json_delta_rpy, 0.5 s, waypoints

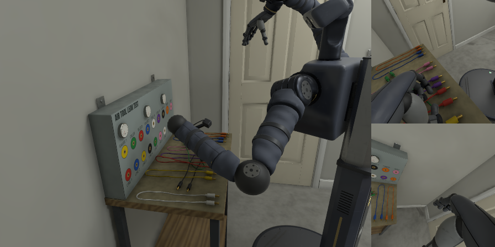R 374 2 1340, 0 0 -100, 100 0 0, 96, tips 15 -12 123, 21 106 124, 4 106 125, -13 107 122, -28 104 102. L 303 389 909, -29 -17 -94, -50 86 0, 11, tips 17 -28 106, 18 -65 107, 6 -43 75, -10 -41 66, -21 -39 60. Base. Camera -278 963 1369, 73 -59 -35, -64 -77 -5

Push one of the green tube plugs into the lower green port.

{"right": {"position": {"x": -0.2, "y": 0.0, "z": 0.1}}, "left": {"position": {"x": 1.2, "y": 0.7, "z": -32.4}, "rotation": {"roll": 1.3, "pitch": -2.3, "yaw": -0.5}, "thumb": {"thumb_x": -0.5, "thumb_y": 0.1, "thumb_z": 0.0}, "index": {"index_x": -0.2, "index_y": 0.6, "index_z": 0.2}, "middle": {"middle_x": -0.1, "middle_y": -0.8, "middle_z": -0.5}, "ring": {"ring_x": -0.1, "ring_y": -0.3, "ring_z": 0.0}, "little": {"little_x": 0.2, "little_y": 0.0, "little_z": 0.6}}}
